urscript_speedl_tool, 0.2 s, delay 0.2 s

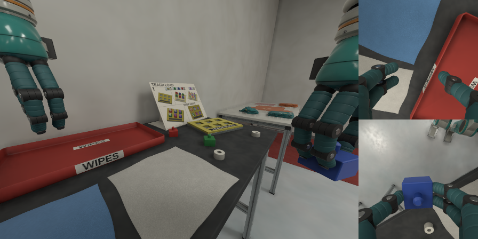R 223 90 159, -1 100 1, -97 -1 -24, 38, tips 0 -28 145, 12 27 147, -12 27 146. L -245 53 205, 0 100 3, -87 -2 49, 60, tips 0 40 145, 12 -38 146, -12 -38 146. Base. Head 5 15. Camera 236, 0 26 97, 100 0 0

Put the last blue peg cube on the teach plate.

speedl(in_tool([0.000, 0.000, 0.000, 0.00, 0.00, 0.00]), a=5) # right
rq_move(208) # right
set_thumb([0.000, 0.000, 0.000]) # right
set_index([0.000, 0.000, 0.000]) # right
set_middle([0.000, 0.000, 0.000]) # right
speedl(in_tool([0.028, 0.132, 0.033, -0.03, -0.07, -0.62]), a=5) # left
rq_move(130) # left
set_thumb([0.000, 0.000, 0.000]) # left
set_index([0.000, 0.000, 0.000]) # left
set_middle([0.000, 0.000, 0.000]) # left
set_base([0.000, 0.000, 0.00])
set_head([0.00, 0.00])
